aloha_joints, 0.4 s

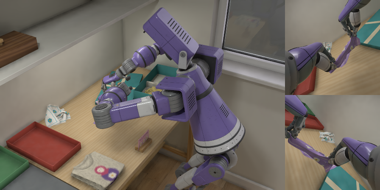R joints 115 37 -106 98 49 -36 54, 597 -49 134, 14 10 -98, 84 51 17, 0, tips 15 38 125, 22 50 126, 5 53 126, -13 47 122. L joints 104 42 -96 121 29 -77 87, 516 87 130, 15 0 -99, -99 3 -15, 0, tips 15 -38 125, 22 -51 126, 4 -50 125, -12 -47 122. Torso joints 426. Base. Camera -444 1368 1281, 41 -73 -55, -87 -49 0
[1.815, 0.740, -1.677, 2.115, 0.500, -1.337, 1.524, 0.00, 0.015, -0.038, 0.125, 0.022, -0.051, 0.126, 0.004, -0.050, 0.125, -0.012, -0.047, 0.122, 2.004, 0.654, -1.857, 1.707, 0.848, -0.631, 0.936, 0.00, 0.015, 0.038, 0.125, 0.022, 0.050, 0.126, 0.005, 0.053, 0.126, -0.013, 0.047, 0.122, 0.426, 0.000, 0.000, 0.000]

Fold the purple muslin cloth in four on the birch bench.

[1.743, 0.805, -1.739, 2.184, 0.401, -1.317, 1.565, 0.00, 0.020, -0.071, 0.107, 0.019, -0.030, 0.116, 0.005, -0.041, 0.120, -0.012, -0.047, 0.122, 1.892, 0.637, -1.822, 1.803, 0.652, -0.786, 1.133, 0.00, 0.020, 0.074, 0.107, 0.018, 0.029, 0.115, 0.004, 0.041, 0.120, -0.013, 0.048, 0.122, 0.425, 0.000, 0.000, 0.000]
